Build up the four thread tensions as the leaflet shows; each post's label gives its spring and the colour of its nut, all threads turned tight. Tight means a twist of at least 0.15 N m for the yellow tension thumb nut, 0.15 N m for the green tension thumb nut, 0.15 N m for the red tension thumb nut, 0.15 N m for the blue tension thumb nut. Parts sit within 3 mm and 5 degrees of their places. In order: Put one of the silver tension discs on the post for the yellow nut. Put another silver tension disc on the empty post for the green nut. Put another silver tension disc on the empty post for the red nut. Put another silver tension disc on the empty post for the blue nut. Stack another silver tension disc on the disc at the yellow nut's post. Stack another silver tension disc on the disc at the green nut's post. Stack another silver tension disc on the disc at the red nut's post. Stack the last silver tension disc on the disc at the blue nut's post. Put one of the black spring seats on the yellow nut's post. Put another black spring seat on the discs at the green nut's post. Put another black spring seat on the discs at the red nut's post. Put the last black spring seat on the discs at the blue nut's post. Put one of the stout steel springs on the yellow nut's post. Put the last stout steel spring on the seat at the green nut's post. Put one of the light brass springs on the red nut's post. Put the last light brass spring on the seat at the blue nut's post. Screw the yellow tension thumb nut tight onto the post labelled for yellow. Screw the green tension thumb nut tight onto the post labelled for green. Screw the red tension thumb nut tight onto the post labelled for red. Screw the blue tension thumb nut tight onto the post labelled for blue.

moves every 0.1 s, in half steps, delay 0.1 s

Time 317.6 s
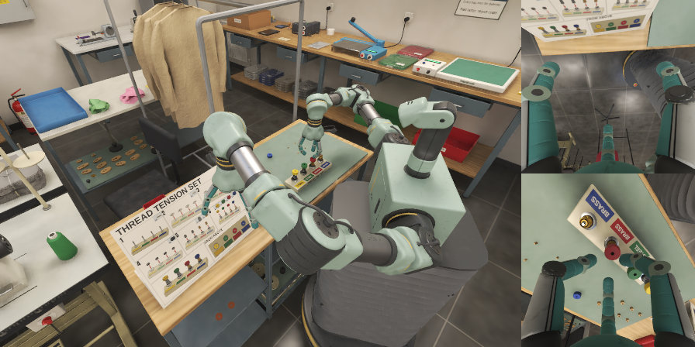C542 R549685498500600500464500407039t500472647i524513646m476514646e605637538 L478635371500600500533500594142t500582647i571459647m429459647e518597316

R429512544502372501500e459488492
R429518544502372501500e459490492
R429520544502372501500e453486488
R429520544502372501500
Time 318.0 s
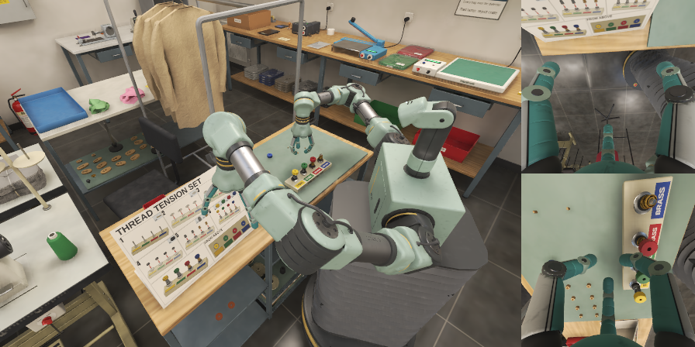C542 R537687505500600500534500406039t500472647i524513646m476514646e599635537 L478635371500600500533500594142t500582647i571459647m429459647e518598316

R429520544500370500500
R429520544500370500500
R429522544499370502500
R429522542501372502500
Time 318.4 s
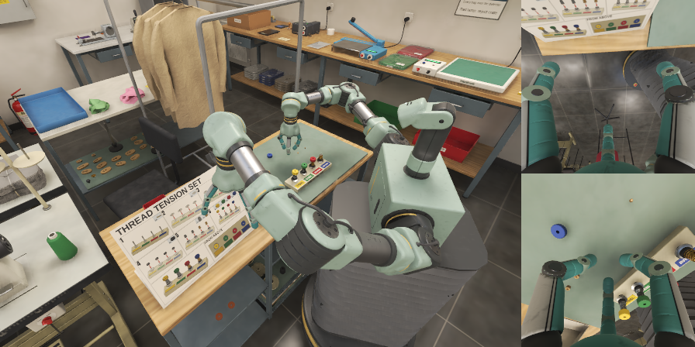C542 R525691513501600500587499451039t500472647i524513646m476514646e591633534 L478635371500600500533500594142t500582647i571459647m429459647e518598316

R429522542501372502500
R434520541502372501500
R439520538500372500500
R447522532500370500500
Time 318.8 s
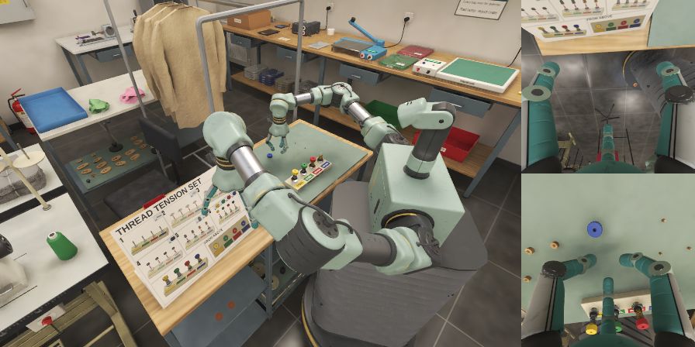C542 R513695520501600500598499521039t500472647i524513646m476514646e582633531 L478635371500600500533500594142t500582647i571459647m429459647e518598316

R457524527499370502500
R470526518501370502500
R480526511501372502500
R490522505502372501500
